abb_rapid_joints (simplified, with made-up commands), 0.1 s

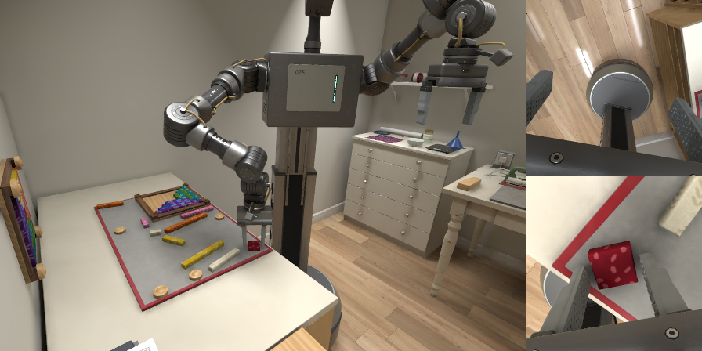R joints 67 36 -105 105 -67 -25 -21, 411 -249 37, 0 0 -100, -4 -100 0, 49. L joints 129 12 -127 79 -72 43 151, 589 183 469, 0 0 -100, 0 -100 0, 110. Torso joints 859. Base. Camera 1197 -325 562, -93 12 -35, 12 99 3
T_ROB_R: MoveAbsJ [67.3,36.4,-105.1,105.4,-66.6,-25.0,-21.2], v10, fine, tool0;
T_ROB_R: g_MoveTo 48.5;
T_ROB_L: MoveAbsJ [129.2,12.1,-126.9,78.7,-71.7,42.6,150.9], v10, fine, tool0;
T_ROB_L: g_MoveTo 110.0;
Set_torso [859.0];
Set_base [0.0,0.0,0.0];

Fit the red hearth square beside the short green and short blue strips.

T_ROB_R: MoveAbsJ [67.0,36.3,-105.2,104.9,-66.1,-25.3,-21.6], v40, fine, tool0;
T_ROB_L: MoveAbsJ [129.2,12.1,-126.9,78.8,-71.7,42.6,150.9], v10, fine, tool0;
